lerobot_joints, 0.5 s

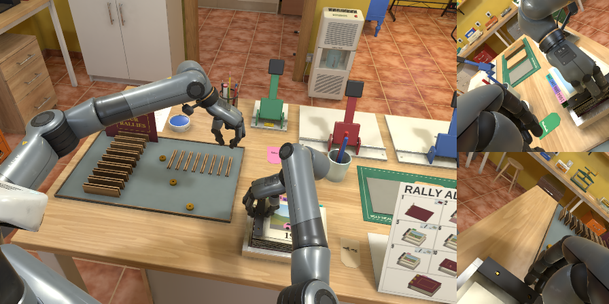R joints 61 35 -36 69 98 -96 -72, 617 -105 94, -2 3 -100, -37 93 3, 24, tips 17 26 124, 25 67 125, 6 67 125, -14 43 56. L joints 86 45 -62 72 101 -68 -19, 692 53 233, 0 4 -100, -45 89 3, 13, tips 16 -32 123, 25 -62 125, 6 -62 125, -13 -40 66. Torso joints 558. Base. Camera 12 -329 870, 66 37 -65, 50 -86 3
{"right_j1.pos": 60.9, "right_j2.pos": 34.8, "right_j3.pos": -35.8, "right_j4.pos": 68.9, "right_j5.pos": 98.1, "right_j6.pos": -96.1, "right_j7.pos": -71.5, "right_grip.pos": 25, "right_thumb_x.pos": 16.5, "right_thumb_y.pos": 26.5, "right_thumb_z.pos": 124.2, "right_index_x.pos": 25.3, "right_index_y.pos": 67.1, "right_index_z.pos": 124.6, "right_middle_x.pos": 5.6, "right_middle_y.pos": 67.1, "right_middle_z.pos": 124.9, "right_ring_x.pos": -13.6, "right_ring_y.pos": 43.3, "right_ring_z.pos": 56.5, "left_j1.pos": 86.4, "left_j2.pos": 44.6, "left_j3.pos": -61.9, "left_j4.pos": 72.3, "left_j5.pos": 101.2, "left_j6.pos": -68.3, "left_j7.pos": -19.0, "left_grip.pos": 13, "left_thumb_x.pos": 16.3, "left_thumb_y.pos": -32.4, "left_thumb_z.pos": 123.3, "left_index_x.pos": 24.8, "left_index_y.pos": -61.6, "left_index_z.pos": 124.8, "left_middle_x.pos": 5.6, "left_middle_y.pos": -61.9, "left_middle_z.pos": 124.9, "left_ring_x.pos": -13.1, "left_ring_y.pos": -40.2, "left_ring_z.pos": 66.4, "t1.pos": 557.9, "forward.pos": 0.0, "left.pos": 0.0, "turn_left.pos": 0.0}

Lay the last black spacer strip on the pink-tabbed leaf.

{"right_j1.pos": 58.3, "right_j2.pos": 39.1, "right_j3.pos": -31.3, "right_j4.pos": 72.0, "right_j5.pos": 101.0, "right_j6.pos": -93.3, "right_j7.pos": -57.0, "right_grip.pos": 38, "right_thumb_x.pos": 16.5, "right_thumb_y.pos": 19.5, "right_thumb_z.pos": 124.2, "right_index_x.pos": 25.4, "right_index_y.pos": 72.9, "right_index_z.pos": 124.7, "right_middle_x.pos": 5.6, "right_middle_y.pos": 72.9, "right_middle_z.pos": 124.9, "right_ring_x.pos": -13.5, "right_ring_y.pos": 40.6, "right_ring_z.pos": 64.4, "left_j1.pos": 85.2, "left_j2.pos": 54.4, "left_j3.pos": -64.7, "left_j4.pos": 73.9, "left_j5.pos": 96.4, "left_j6.pos": -65.5, "left_j7.pos": -5.3, "left_grip.pos": 13, "left_thumb_x.pos": 16.3, "left_thumb_y.pos": -32.5, "left_thumb_z.pos": 123.3, "left_index_x.pos": 25.3, "left_index_y.pos": -61.6, "left_index_z.pos": 124.8, "left_middle_x.pos": 5.6, "left_middle_y.pos": -61.9, "left_middle_z.pos": 124.9, "left_ring_x.pos": -13.1, "left_ring_y.pos": -40.2, "left_ring_z.pos": 66.5, "t1.pos": 554.0, "forward.pos": -0.1, "left.pos": 0.0, "turn_left.pos": 0.0}
